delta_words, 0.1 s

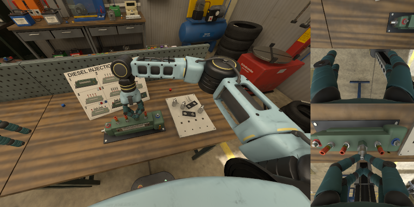R -95 415 266, 6 97 -24, 98 -1 21, 5, tips 19 -10 130, 19 11 131, -19 7 128, -19 -3 128. L -444 289 94, 0 100 0, 98 0 22, 112, tips 19 66 131, 19 -66 131, -19 -66 131, -19 66 131. Base. Head -13 52. Camera 595, 0 78 62, 100 0 0

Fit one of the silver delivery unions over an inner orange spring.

R left 6 down 1 near 3 cw 15 close 5t500518491i500473485m500480488r500520487 L right 0 B500500500
